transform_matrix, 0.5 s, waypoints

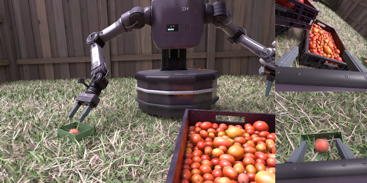R 418 -497 104, 62 -40 -67, -55 -84 0, 70. L 330 405 241, 85 -48 -22, -36 -83 43, 110. Camera 1195 -154 366, -98 -8 -19, -7 100 -4
right matrix: 0.560 -0.547 0.622 0.418 -0.370 -0.837 -0.403 -0.497 0.741 -0.005 -0.671 0.104; gripper: 0.070
left matrix: 0.386 -0.361 0.849 0.330 0.286 -0.828 -0.482 0.405 0.877 0.429 -0.216 0.241; gripper: 0.110

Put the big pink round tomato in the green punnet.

right matrix: 0.560 -0.547 0.622 0.402 -0.369 -0.837 -0.404 -0.484 0.742 -0.004 -0.671 0.153
left matrix: 0.385 -0.361 0.849 0.330 0.286 -0.828 -0.482 0.405 0.877 0.429 -0.215 0.241
